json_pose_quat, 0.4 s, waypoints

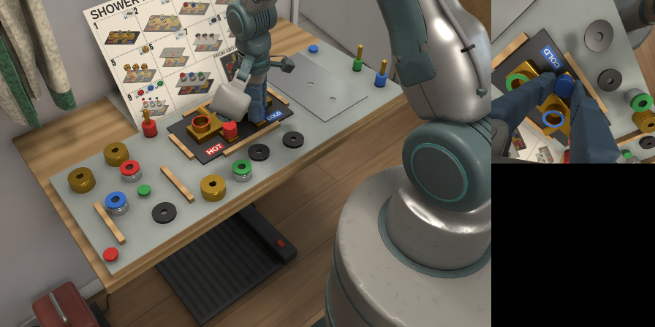R 510 -2 66, -2 0 -100, -66 75 1, 30. Camera -152 469 773, 57 -38 -73, -58 -81 -4
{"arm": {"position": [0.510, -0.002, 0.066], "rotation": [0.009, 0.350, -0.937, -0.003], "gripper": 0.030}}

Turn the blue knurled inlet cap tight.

{"arm": {"position": [0.525, 0.000, 0.066], "rotation": [0.001, -0.138, -0.990, -0.002], "gripper": 0.020}}
